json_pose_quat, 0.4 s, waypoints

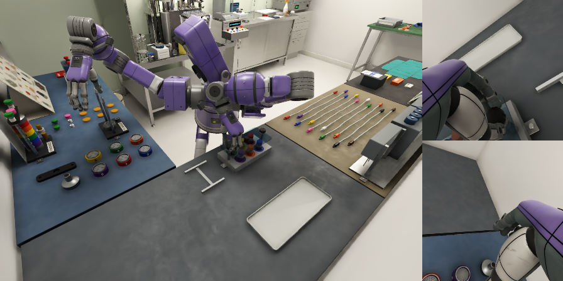R 402 -418 307, 0 0 -100, 100 0 0, 96, tips 15 -12 123, 21 106 124, 4 106 125, -13 107 122. L 384 68 105, -1 -1 -100, -73 -68 1, 20, tips 15 -29 124, 24 -64 125, 6 -64 125, -10 -42 56. Base. Camera 1034 27 672, -77 -4 -64, -6 100 1
{"right": {"position": [0.402, -0.418, 0.307], "rotation": [0.000, -0.707, -0.707, 0.000], "gripper": 0.096, "thumb": [0.015, -0.012, 0.123], "index": [0.021, 0.106, 0.124], "middle": [0.004, 0.106, 0.125], "ring": [-0.013, 0.107, 0.122]}, "left": {"position": [0.384, 0.068, 0.105], "rotation": [0.005, 0.916, -0.401, -0.003], "gripper": 0.020, "thumb": [0.015, -0.029, 0.124], "index": [0.024, -0.064, 0.125], "middle": [0.006, -0.064, 0.125], "ring": [-0.010, -0.042, 0.056]}, "base": [0.000, 0.000, 0.000]}

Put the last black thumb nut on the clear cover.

{"left": {"rotation": [0.008, 0.644, -0.765, 0.001], "gripper": 0.005, "thumb": [0.016, -0.045, 0.119], "index": [0.023, -0.055, 0.122], "middle": [0.005, -0.056, 0.122]}}
